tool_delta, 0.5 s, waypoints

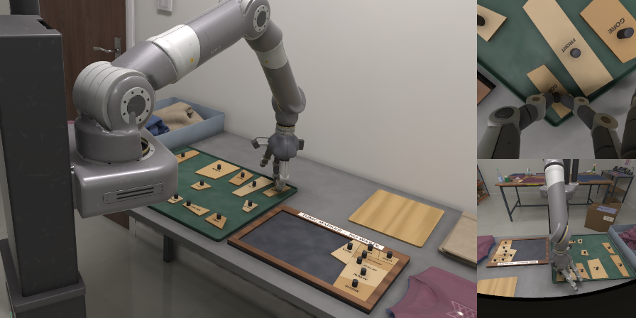R 182 678 1387, 0 100 2, -13 -2 99, 10, tips 0 -17 176, 30 121 160, 0 16 179, -30 125 157. Base. Camera 713, 3 40 92, 100 -8 0

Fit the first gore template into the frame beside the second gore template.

R500500488500500500490t500512494i500489508m500480491r500486511 B500500500
